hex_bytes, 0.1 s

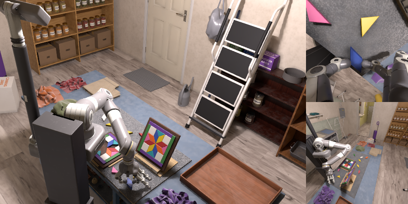R -51 1376 1147, 6 100 -1, 100 -6 -4, 27, tips 0 -28 158, 30 114 166, 0 22 160, -30 112 167. Base. Camera 1435, 3 57 82, 100 -6 0

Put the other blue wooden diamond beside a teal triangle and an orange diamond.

8CA7EB7C580A7FF86EEBE800800800800800800800800800800800800800800800
